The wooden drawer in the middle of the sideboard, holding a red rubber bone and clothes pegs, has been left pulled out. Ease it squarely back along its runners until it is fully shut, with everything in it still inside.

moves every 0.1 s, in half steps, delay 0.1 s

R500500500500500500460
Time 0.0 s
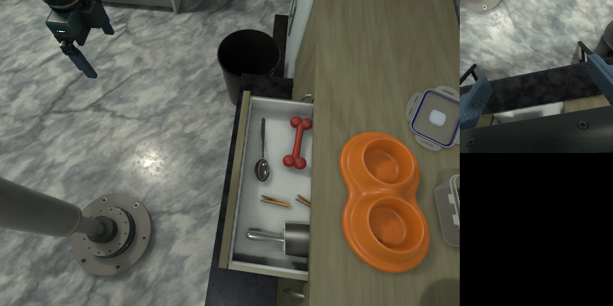C568 R429623360500600500513500599110

R503504497499500498460
R509510490499500498460
R519520476500500494500
R534534463499500490460
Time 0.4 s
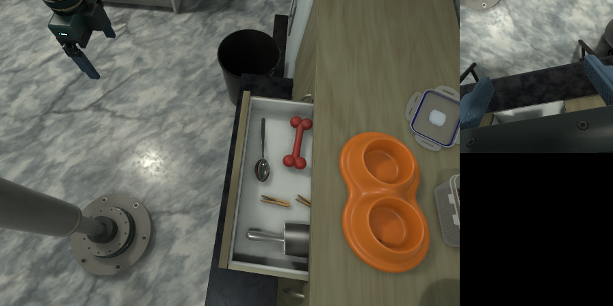C568 R431625359501600500513500599093

R551546451497500486460
R562554441496500482460
R571556436497500480460
R576556436497500480476
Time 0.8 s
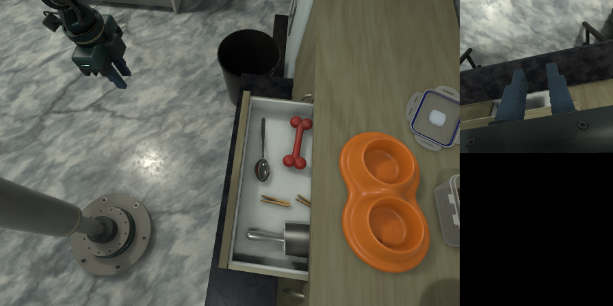C568 R442635348512599498513500599013

R579556435497500478500
R580556437497500478500
R581554439497500480500
R583552438497500480500
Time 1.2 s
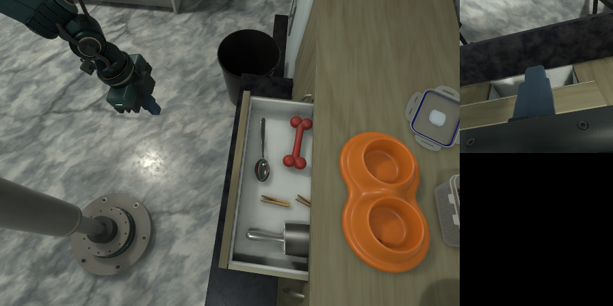C568 R458647335526596496513500599000

R583554438497500478500
R581554439497500478500
R580554437497500478500
R578554438497500480500
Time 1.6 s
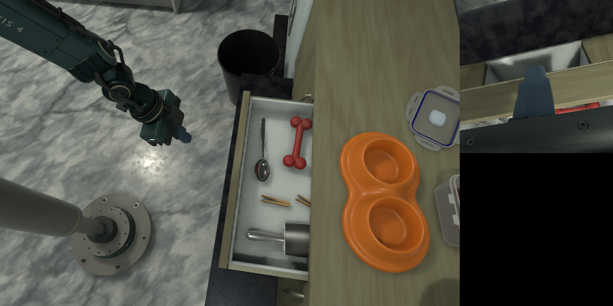C568 R476658322540591495513500599000

R571552442498500482500
R559544450497502484500
R543532464498502488500
R528522476499500492500
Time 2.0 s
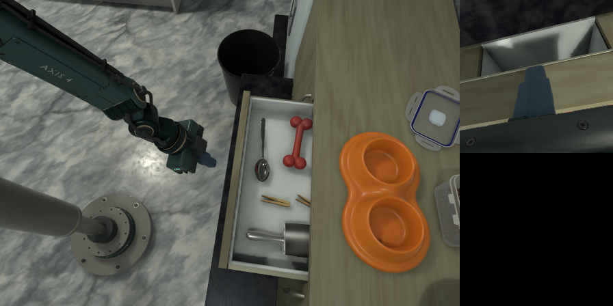C568 R490668311551586493514500599000

R514512487500500494500
hold
hold
R502500499
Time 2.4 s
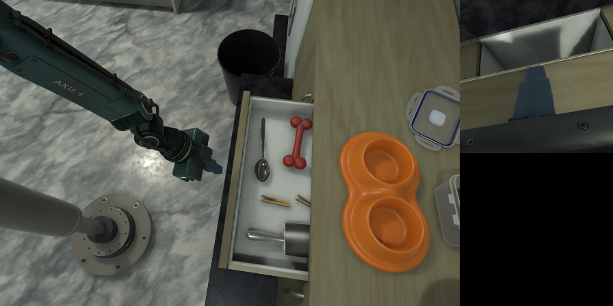C568 R492671309554584493514500599000

R510500499
R520500497
R527498497
R526500495
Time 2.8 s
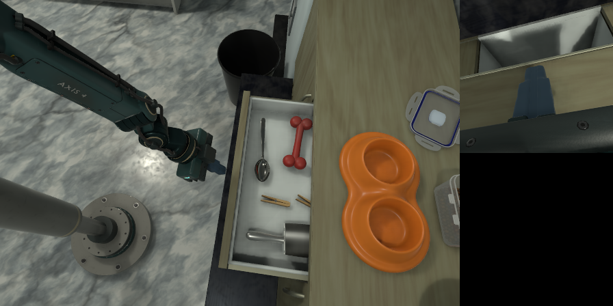C568 R494670308554584492514500599000

R526500495
R527500497
R530500496
R539500495
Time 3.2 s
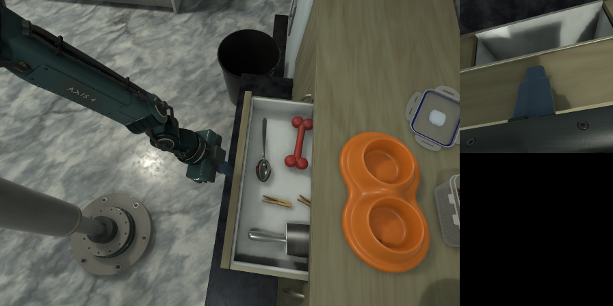C568 R500670307554584492514500599000

R544500493
R551500493
R558500491
R563498491500498500500
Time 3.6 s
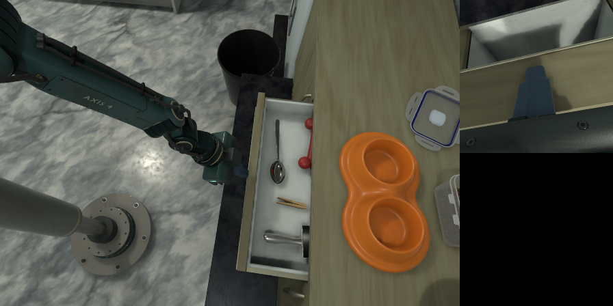C568 R510671306554584492514500599000

R564498491
R566498490
R566498490
R566500490
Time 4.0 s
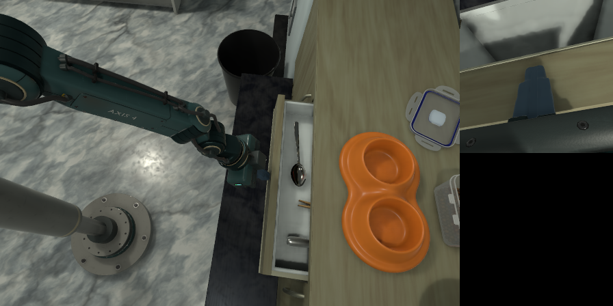C568 R522671305553584493513500599000

R563500491
R556500491
R551500493
R542500494
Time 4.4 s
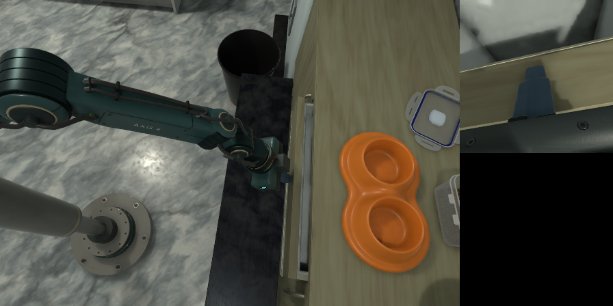C568 R536671303553584493513500599000

R534500495
R528500497
R522500497
R516500497
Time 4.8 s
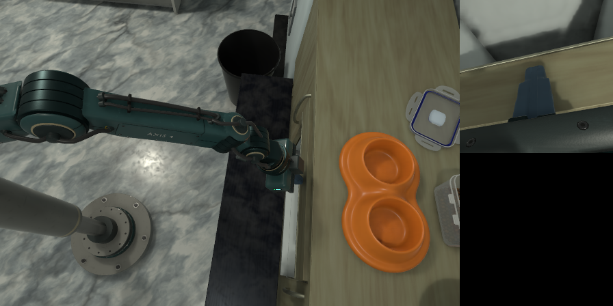C568 R542671302553584493513500599000

hold
hold
R502500499
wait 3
R502500499
R504500499
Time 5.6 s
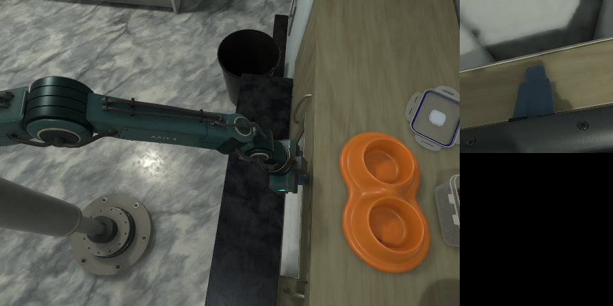C568 R544671302554584493513500599000

R506500500
R506500500
R506500500
hold
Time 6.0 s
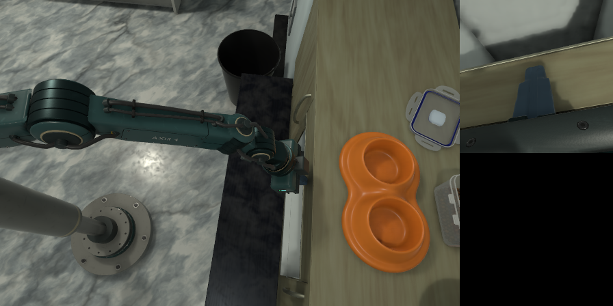C568 R545671302553584493513500599000

R506500500
R500500500
hold
hold
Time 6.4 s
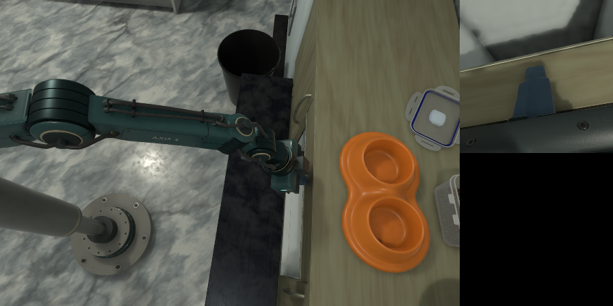C568 R545670301554584493513500599000

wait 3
R484500503500500500540
R464498506500500500540
R444490510500500500540
R434486510500500500540
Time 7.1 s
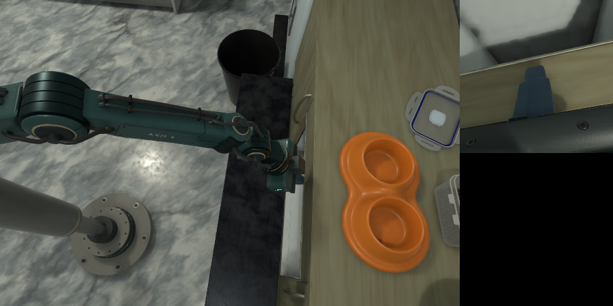C568 R541670302554584493513500599000

R430474511500500500540
R425464511498500501540
R436458509499500503540
R452462508501500502540
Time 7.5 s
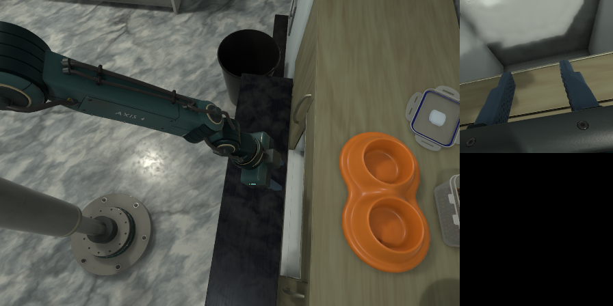C568 R527665304554584493513500599062

R472474503500500500528
hold
hold
hold
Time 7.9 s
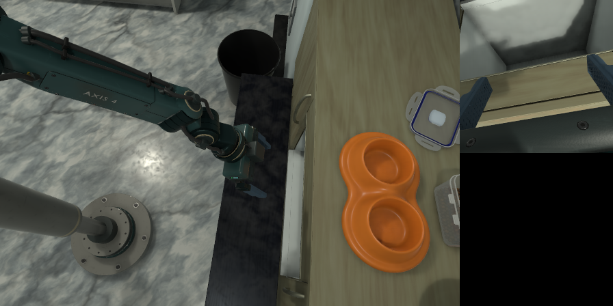C568 R520659305554584493513500599110

hold
hold
hold
hold
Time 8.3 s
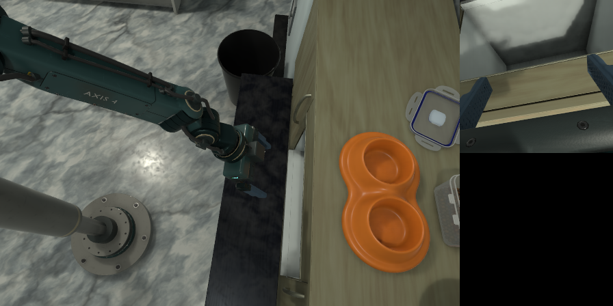C568 R520659305554584493513500599110

hold
hold
hold
hold
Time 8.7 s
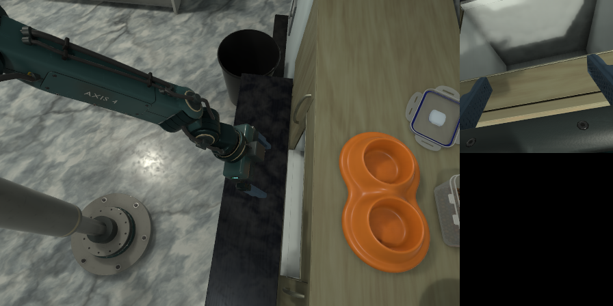C568 R520659305554584493513500599110

done
